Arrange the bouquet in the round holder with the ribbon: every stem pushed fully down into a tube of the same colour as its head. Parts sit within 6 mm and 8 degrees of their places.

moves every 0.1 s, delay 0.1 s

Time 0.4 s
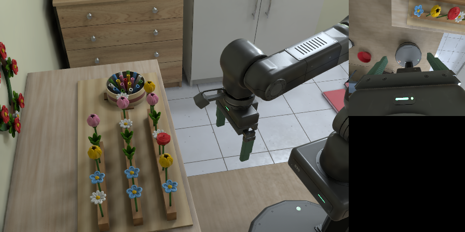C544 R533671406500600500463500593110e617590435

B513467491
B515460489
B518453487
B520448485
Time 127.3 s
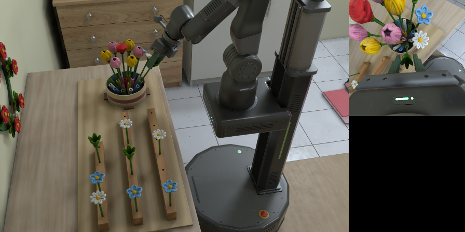C544 R478718543450586503556530577046e571601539

R501498500
R505491499
R509483499
R512479499
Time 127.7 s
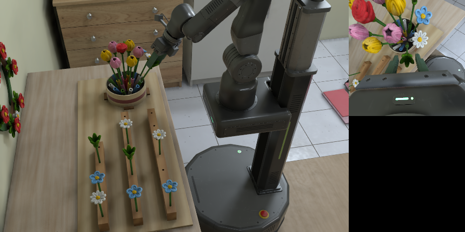C544 R480714543450586503556530577046e578602541

R512480498501499499511
R507485495501497499500
R502489489502494498500
R496489476503489496500
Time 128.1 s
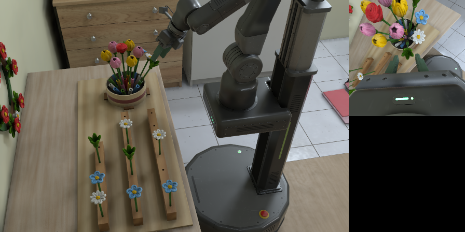C544 R484707541451587503553528580054e588604545

R493488462504485495500
R489489452504484495500
R486492448503483495500
R484495446503483495500
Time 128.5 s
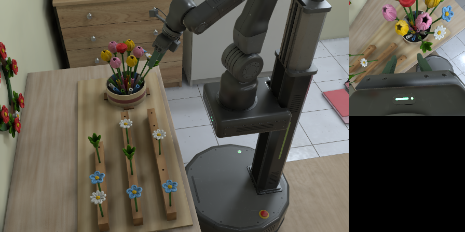C544 R480702522457590497535519592057e580603547

R484498445503484495500
R483499445504484496500
R483501446503484496500
R483502446503484495500
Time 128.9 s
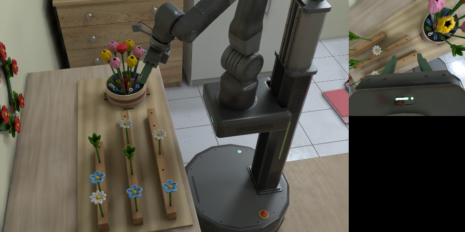C544 R473702499464593493513512598057e564601539

R482503447503485495500
R482505447503485496500
R482506448503484496500
R483506449503484495500
